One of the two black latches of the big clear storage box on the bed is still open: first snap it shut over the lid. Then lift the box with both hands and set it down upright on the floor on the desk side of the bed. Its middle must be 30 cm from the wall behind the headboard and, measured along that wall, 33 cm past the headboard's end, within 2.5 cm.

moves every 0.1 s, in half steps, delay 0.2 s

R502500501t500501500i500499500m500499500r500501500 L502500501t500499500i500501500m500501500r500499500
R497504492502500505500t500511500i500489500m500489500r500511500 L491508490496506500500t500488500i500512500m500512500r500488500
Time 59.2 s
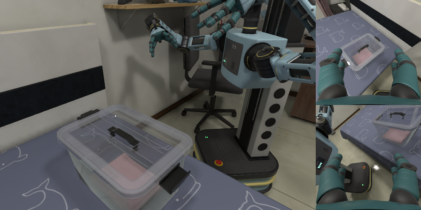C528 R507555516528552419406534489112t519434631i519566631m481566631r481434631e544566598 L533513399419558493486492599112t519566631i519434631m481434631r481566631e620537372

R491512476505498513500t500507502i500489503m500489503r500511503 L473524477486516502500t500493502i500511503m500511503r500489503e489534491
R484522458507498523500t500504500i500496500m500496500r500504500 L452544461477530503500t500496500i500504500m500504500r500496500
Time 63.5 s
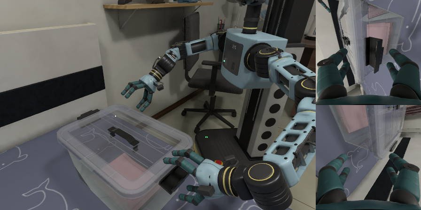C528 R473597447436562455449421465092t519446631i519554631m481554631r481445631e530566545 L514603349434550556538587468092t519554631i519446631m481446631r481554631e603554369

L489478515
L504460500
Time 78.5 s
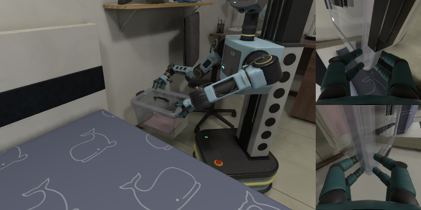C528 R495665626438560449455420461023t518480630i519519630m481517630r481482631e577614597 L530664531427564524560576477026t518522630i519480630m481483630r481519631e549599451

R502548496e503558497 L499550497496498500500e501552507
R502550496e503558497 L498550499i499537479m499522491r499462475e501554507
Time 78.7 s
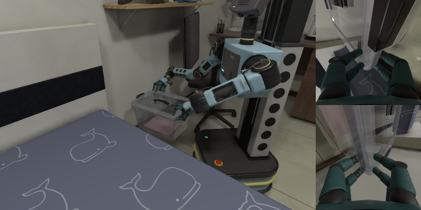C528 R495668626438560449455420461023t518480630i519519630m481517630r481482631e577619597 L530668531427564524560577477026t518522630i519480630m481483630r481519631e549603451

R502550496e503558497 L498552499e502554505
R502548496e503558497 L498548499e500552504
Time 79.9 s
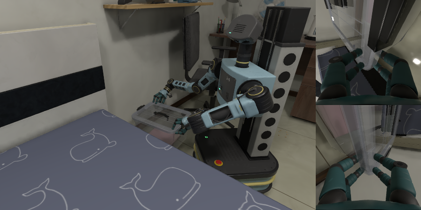C528 R495697626438560449455420461023t519480630i519519630m481517630r481482631e577646597 L530697531427565523560576477026t518522630i519480630m481483630r481519631e549631451

R502550496e504558495 L498550499e500552504
R502548496e504558495 L498550499e500552504
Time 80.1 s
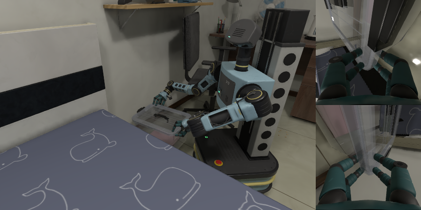C528 R495700626438560449455420461023t519480630i519519630m481517630r481482631e577651597 L530700531427564523560576477026t518522630i519480630m481483630r481519631e549636451

R502542496e506558496 L498544499e498550504
R502534496e509558495 L498534499e497544503
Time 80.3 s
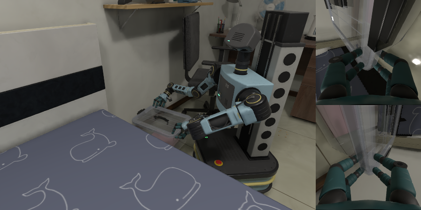C528 R495705626438560449455420461023t519480630i519519630m481517630r481482631e577655597 L530705531427565523560576477026t518522630i519480630m481483630r481519631e549640451

R502522496e506544496 L498522499e498532505
R502514496 Li499537479m499522491r499462474
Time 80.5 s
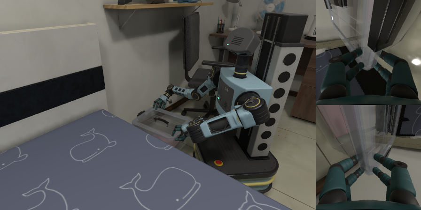C528 R495709626438559449455420461023t519480630i519519630m481518630r481482631e578660597 L530709531427564523560577477026t518522630i519480630m481482630r481519631e549644451

Li499536479m499522491r499462474
L496504498i499536479m499522491r499462474
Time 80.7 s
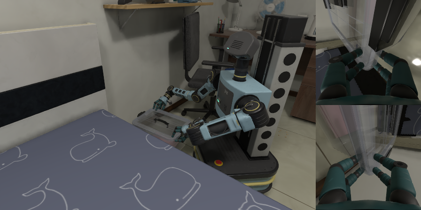C528 R495710626437559449456419461023t519479630i519519630m481518630r481482631e578663596 L530710531426564523559577477026t518522630i519480630m481482630r481519631e549646451

Li499536479m499522491r499462474
Rt500520492i499470485m499473487r499537474 Li499536480m499522491r499462474
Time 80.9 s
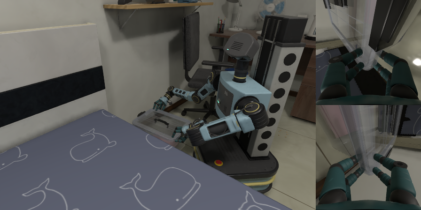C528 R495710626437558449456419461023t518479630i519519630m481518630r481482631e578663596 L530710531426563523559577477026t518522630i519480630m481482630r481519631e549647451

Li499536480m499522491r499462474
Li499536480m499522491r499462474
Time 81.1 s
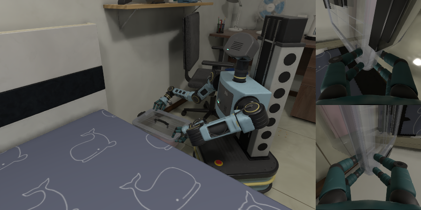C528 R495710626437558449456419461023t518479630i519519630m481518630r481482631e578663596 L530711531426563523559578477026t518522630i519480630m481482630r481519631e549647451

R500506496t500511497i499484494m499486495r500521490 Lt500490497i499520492m499512496r499478490
R501504498t501500500i500501500m500500501r500499500 L499500497t500499500i500500499m500500501r500499500
Rt500498500i500502500m500502500r500498500 L500500496t500502500i500498500m500498500r500502500
R502500501t500496500i500504500m500504500r500496500 L502498495t500504500i500496500m500496500r500504500
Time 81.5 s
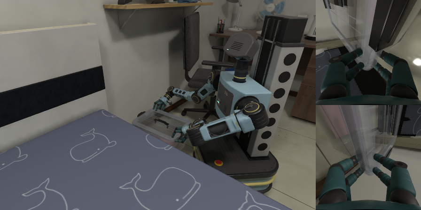C528 R495710626437558449456419461024t518479630i519519630m481518630r481482631e578663596 L530711531426563523559578477027t518523630i519480630m481482630r481520631e549647451

R510496511t500490500i500512501m500513501r500488500 L513496486t500510500i500489501m500486500r500512499
R522494529t500477500i500526500m500527500r500475499 L530494476t500522499i500477500m500473500r500524498
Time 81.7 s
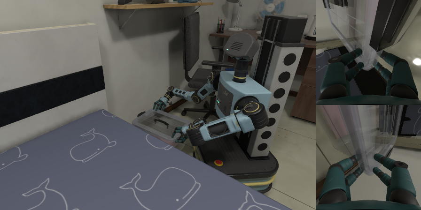C528 R495711626437559449456419461028t519476631i519520630m481519630r481479631e578663596 L530711531426564522559577477031t518525631i519478630m481481630r481522632e549647451

R528476536i500521500m500523500r500478499 L533476469t500519500i500481501m500478501r500520499
R522444529t500489500i500513500m500514500r500487500 L525444469500500500500t500509500m500486500r500512499e483480475
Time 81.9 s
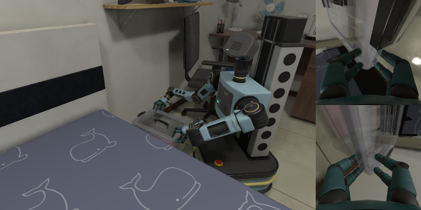C528 R496711627437559449455420461038t518471631i519526631m481525631r481474631e578662597 L531710530427564522560576476041t518530631i519473631m481475630r481528632e549647450

R514412517t500499500r500496500 L507416475m500496500e475464473
R506396507 L496396481e472454474
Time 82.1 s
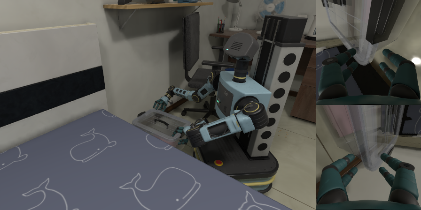C528 R499709630437560450455420461069t518456631i519541631m481541631r481459631e580662599 L534708527427565522560576476069t518545631i519460631m481459631r481542631e547646448

R503388503 L489394484e475454478
R504396502 L490402489r500500501e479458482
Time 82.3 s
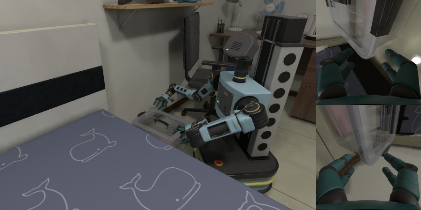C528 R499702631438560449455420461070t518456631i519543631m481543631r481457631e581662599 L534701525427565522561576476070t518544631i519457631m481457631r481543631e545642445

R504424500 L491428491e487470490
L495456496
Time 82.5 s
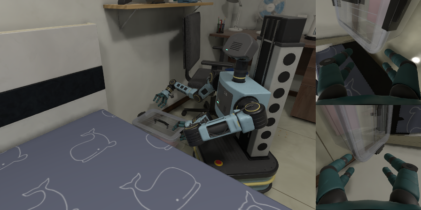C528 R499692631438560450455420461070t518457631i519543631m481543631r481457631e583662600 L533692524427565523561576476070t518543631i519457631m481457631r481543631e543638443

hold
R499490497 L499494497
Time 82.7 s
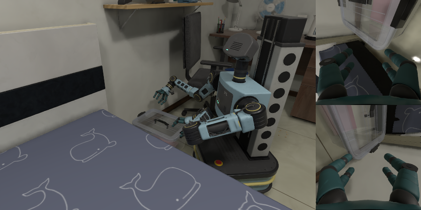C528 R500687631438560450454420461070t518457631i519543631m481543631r481457631e583661601 L533686524427565522560576476070t518543631i519457631m481457631r481543631e542636442

hold
hold
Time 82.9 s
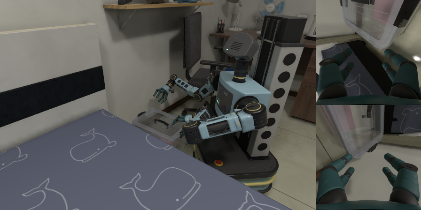C528 R500685631438560450455420461070t518457631i519543631m481543631r481457631e583661601 L533685524427565522560576476070t518543631i519457631m481457631r481543631e542636443

hold
R500498500
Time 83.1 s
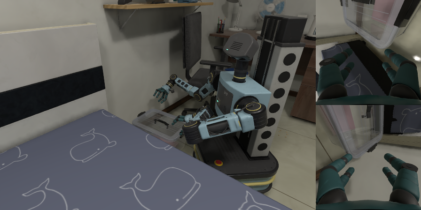C528 R500685631438560450455420461070t518457631i519543631m481543631r481457631e583661601 L532685523427565522560576476070t518543631i519457631m481457631r481543631e542636442

hold
L500500496
L500502496
hold
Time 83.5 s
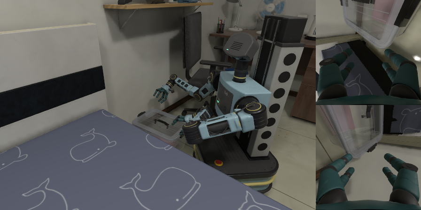C528 R500685632438560450455420461070t518457631i519543631m481543631r481457631e583661601 L532685523427565522560576476070t518543631i519457631m481457631r481543631e542636442

hold
hold
